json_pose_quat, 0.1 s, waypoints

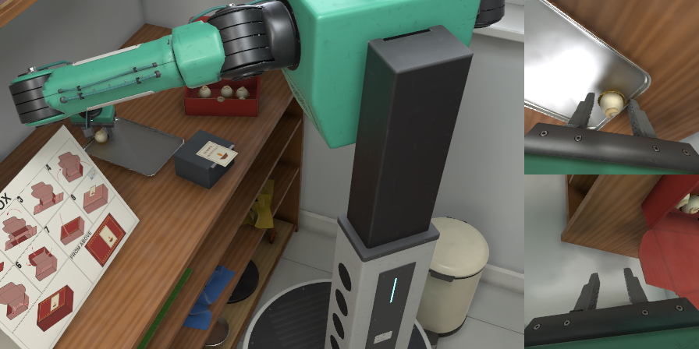R 601 -82 976, 75 10 -65, -10 99 4, 38. L 553 505 845, 25 -10 -96, 39 92 1, 52. Base. Camera -883 567 1999, 68 -25 -69, -35 -94 -1
{"right": {"position": [0.601, -0.082, 0.976], "rotation": [0.415, -0.038, 0.909, 0.037], "gripper": 0.038}, "left": {"position": [0.553, 0.505, 0.845], "rotation": [0.133, 0.197, 0.971, -0.024], "gripper": 0.052}, "base": [0.000, 0.000, 0.000]}

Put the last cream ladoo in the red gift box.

{"left": {"position": [0.553, 0.505, 0.846], "rotation": [0.134, 0.197, 0.971, -0.023], "gripper": 0.049}}
